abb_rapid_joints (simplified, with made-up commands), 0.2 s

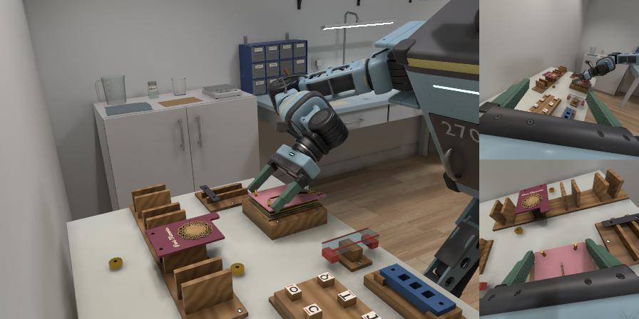R joints 100 52 -88 133 -162 82 86, 528 -193 68, 80 1 -60, 1 -100 0, 99. L joints 8 72 39 127 -41 45 -60, 432 292 286, 47 -87 -13, -88 -45 -17, 110. Torso joints 343. Base. Camera 890 516 451, -37 -86 -35, -91 42 -6
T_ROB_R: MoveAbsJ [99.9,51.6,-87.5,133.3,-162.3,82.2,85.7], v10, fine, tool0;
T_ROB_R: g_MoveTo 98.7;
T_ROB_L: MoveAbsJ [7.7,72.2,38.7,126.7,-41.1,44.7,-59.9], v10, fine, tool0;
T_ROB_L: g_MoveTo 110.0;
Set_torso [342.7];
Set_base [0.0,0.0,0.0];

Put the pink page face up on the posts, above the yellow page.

T_ROB_R: MoveAbsJ [99.8,51.6,-87.6,133.3,-162.5,82.2,85.7], v10, fine, tool0;
T_ROB_R: g_MoveTo 109.7;
Set_base [-0.1,-0.2,0.0];
